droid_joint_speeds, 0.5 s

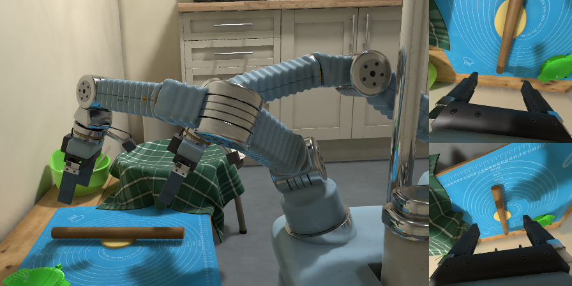R joints -92 67 10 56 -18 49 22, -2 497 127, 6 49 -87, -99 11 0, 94. L joints -17 -53 -60 102 -73 75 39, 22 708 128, 4 34 -94, -99 11 0, 94. Torso joints 28. Camera -864 436 457, 96 -4 -26, -5 -100 -3

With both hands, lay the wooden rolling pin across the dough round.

done
